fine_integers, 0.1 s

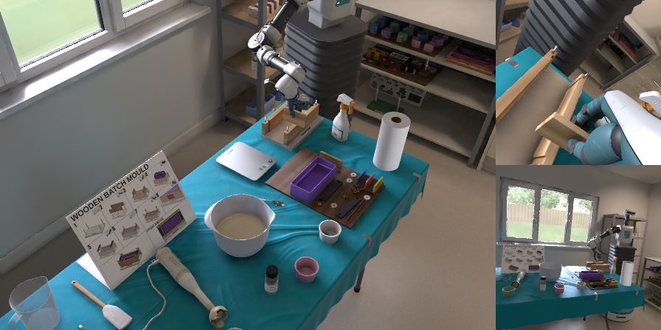R 332 -459 153, 2 -1 -100, -34 94 -2, 5, tips 15 37 124, 23 57 126, 6 58 125, -10 42 56, -22 41 51. Base. Camera 1685 -1586 1434, -62 41 -67, 55 84 0
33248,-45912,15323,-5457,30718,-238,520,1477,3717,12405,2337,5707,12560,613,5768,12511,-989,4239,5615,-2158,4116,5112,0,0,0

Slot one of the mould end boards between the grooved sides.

32899,-46337,15337,-5458,30710,-241,0,1618,5071,11925,2226,4939,12329,618,5114,12184,-1001,4265,5603,-2158,4216,5112,-2,-3,-3
